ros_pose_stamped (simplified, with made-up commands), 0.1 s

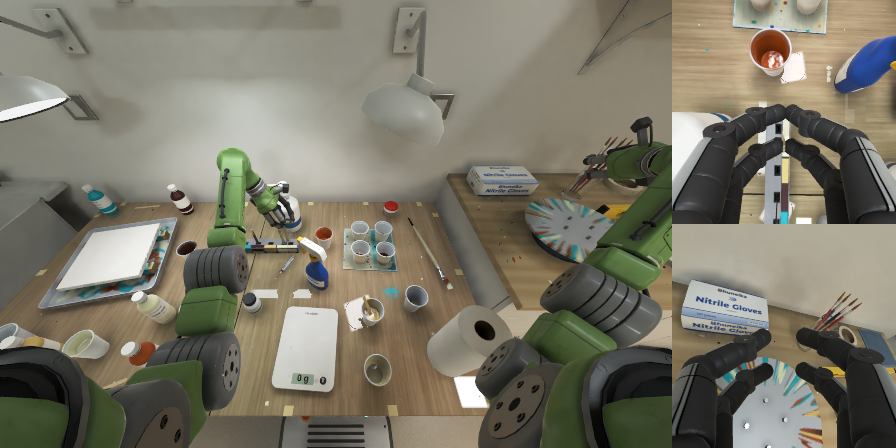R 625 -703 422, 79 -36 -50, -10 -88 47, 22, tips 18 -19 146, 18 19 146, -18 19 146, -18 -19 146. L 642 169 176, 0 -42 -91, -100 0 0, 0, tips 18 7 146, 18 -6 146, -18 -7 147, -18 8 147. Base. Head 0 48. Camera 113 -3 751, 67 0 -75, 0 -100 0
right_pose: {position: {x: 0.6250, y: -0.7033, z: 0.4216}, orientation: {x: 0.864, y: 0.061, z: 0.438, w: 0.240}}
right_gripper: {position: 0.0217}
right_thumb: {thumb_x: 0.0184, thumb_y: -0.0186, thumb_z: 0.1461}
right_index: {index_x: 0.0184, index_y: 0.0191, index_z: 0.1464}
right_middle: {middle_x: -0.0184, middle_y: 0.0187, middle_z: 0.1463}
right_ring: {ring_x: -0.0184, ring_y: -0.0188, ring_z: 0.1463}
left_pose: {position: {x: 0.6416, y: 0.1686, z: 0.1758}, orientation: {x: 0.691, y: -0.691, z: 0.149, w: 0.153}}
left_gripper: {position: 0.0000}
left_thumb: {thumb_x: 0.0184, thumb_y: 0.0074, thumb_z: 0.1460}
left_index: {index_x: 0.0184, index_y: -0.0056, index_z: 0.1459}
left_middle: {middle_x: -0.0184, middle_y: -0.0067, middle_z: 0.1466}
left_ring: {ring_x: -0.0184, ring_y: 0.0077, ring_z: 0.1467}
base: {forward: 0.0000, left: 0.0000, turn_left: 0.000}
head: {pan: -0.001, tilt: 0.838}

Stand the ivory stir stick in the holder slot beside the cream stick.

right_pose: {position: {x: 0.6251, y: -0.7026, z: 0.4220}, orientation: {x: 0.864, y: 0.061, z: 0.438, w: 0.240}}
right_gripper: {position: 0.0215}
right_thumb: {thumb_x: 0.0184, thumb_y: -0.0184, thumb_z: 0.1460}
right_index: {index_x: 0.0184, index_y: 0.0186, index_z: 0.1461}
right_middle: {middle_x: -0.0184, middle_y: 0.0191, middle_z: 0.1463}
right_ring: {ring_x: -0.0184, ring_y: -0.0189, ring_z: 0.1463}
left_pose: {position: {x: 0.6501, y: 0.1634, z: 0.1626}, orientation: {x: 0.691, y: -0.691, z: 0.150, w: 0.153}}
left_thumb: {thumb_x: 0.0184, thumb_y: 0.0051, thumb_z: 0.1449}
left_index: {index_x: 0.0184, index_y: -0.0022, index_z: 0.1442}
left_middle: {middle_x: -0.0184, middle_y: -0.0016, middle_z: 0.1444}
left_ring: {ring_x: -0.0184, ring_y: 0.0019, ring_z: 0.1445}
